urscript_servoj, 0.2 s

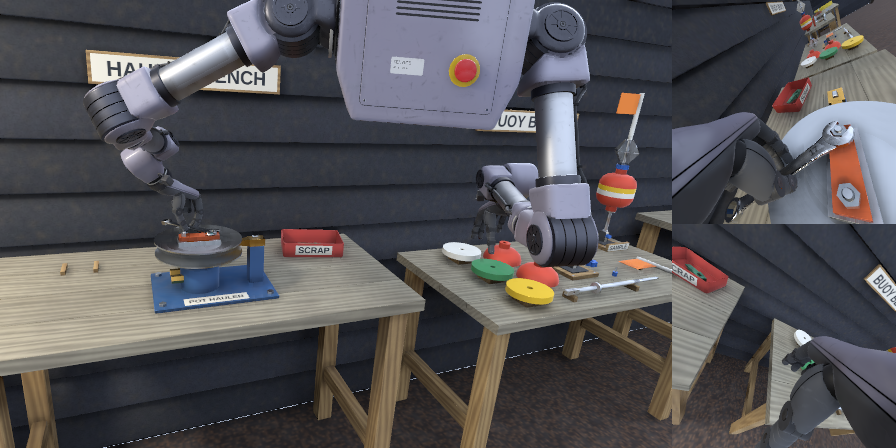R joints -27 6 129 3 -65 4, 330 -290 182, 0 0 -100, 100 0 0, 96, tips 15 -12 123, 26 105 124, 5 106 125, -16 106 122, -40 102 103. L joints -17 60 90 96 -47 -53, 373 505 159, -1 -10 -99, -81 58 -5, 14, tips 15 -32 124, 22 -62 125, 5 -61 125, -11 -40 61, -27 -38 56. Torso joints 618. Base. Camera -828 153 580, 95 -4 -31, -1 -100 8
servoj([-0.4639, 0.1118, 2.2447, 0.0550, -1.1337, 0.0767]) # right
rq_move(0) # right
set_thumb([0.015, -0.012, 0.123]) # right
set_index([0.026, 0.105, 0.124]) # right
set_middle([0.005, 0.106, 0.125]) # right
set_ring([-0.016, 0.106, 0.122]) # right
set_little([-0.040, 0.102, 0.103]) # right
servoj([-0.2911, 1.0431, 1.5680, 1.6725, -0.8257, -0.9192]) # left
rq_move(218) # left
set_thumb([0.015, -0.032, 0.124]) # left
set_index([0.022, -0.062, 0.125]) # left
set_middle([0.005, -0.061, 0.125]) # left
set_ring([-0.011, -0.040, 0.061]) # left
set_little([-0.027, -0.038, 0.056]) # left
set_torso([0.618])
set_base([0.000, 0.000, 0.0000])

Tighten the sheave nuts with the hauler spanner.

rq_move(255) # left
set_thumb([0.016, -0.040, 0.122]) # left
set_index([0.022, -0.057, 0.124]) # left
set_middle([0.005, -0.058, 0.123]) # left
set_ring([-0.011, -0.040, 0.059]) # left
set_little([-0.027, -0.038, 0.054]) # left
set_base([0.000, 0.000, -0.0004])
